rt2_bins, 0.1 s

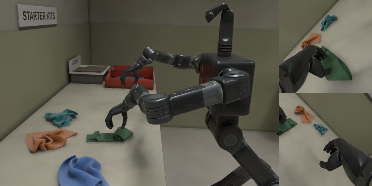R 455 -311 202, 9 1 -100, 99 15 9, 40, tips 15 19 124, 21 74 125, 4 74 125, -13 75 122, -28 77 109. L 502 -10 66, 2 -1 -100, -98 20 -2, 41, tips 15 -19 124, 21 -75 125, 4 -75 125, -13 -75 122, -28 -77 109. Base. Camera 408 1170 602, -1 -96 -29, -100 0 4

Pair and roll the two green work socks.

0 128 128 128 128 128 128 149 128 128 128 128 128 128 128 128 128 128 128 128 128 128 128 122 128 127 128 127 125 146 128 128 128 128 128 128 128 128 128 128 128 128 128 128 128 128 128 128
